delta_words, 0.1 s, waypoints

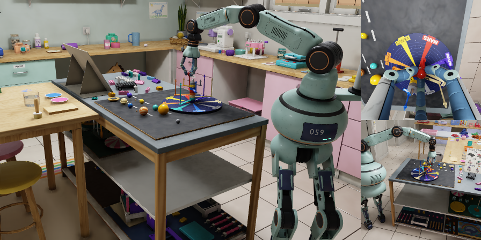R 59 401 1896, -10 100 -1, 99 10 6, 16, tips 0 -15 146, 15 9 146, -14 8 146. Base. Camera 1331, 1 34 94, 100 -2 0

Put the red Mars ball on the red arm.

R up 12 tipaway 0 close 14t500508496i491496496m509495495 B500500500
